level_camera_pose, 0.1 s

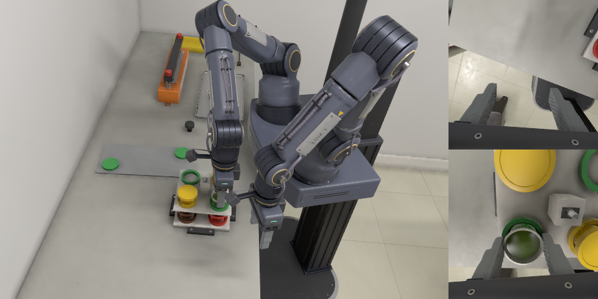R 55 849 795, -1 100 0, -7 0 100, 47. L 150 801 638, 0 100 0, -25 0 97, 66. Base. Camera 962, 5 65 76, 100 -8 0
R514712449499600500493500600047 L538700410500600500475500597066 B500500500

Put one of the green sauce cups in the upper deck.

R514712449499600500493500600045 L538700409
